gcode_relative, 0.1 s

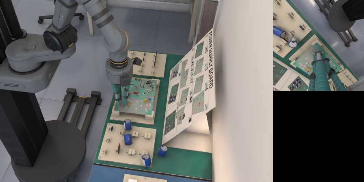R 472 -75 856, 1 -2 -100, -100 -1 -1, 18. Base. Camera 655 -861 1775, -10 67 -73, 99 15 0

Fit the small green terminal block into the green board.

G91 G1 X-0.5 Y0.5 Z-1.0 A0.0 B0.0 C0.0 S16.3
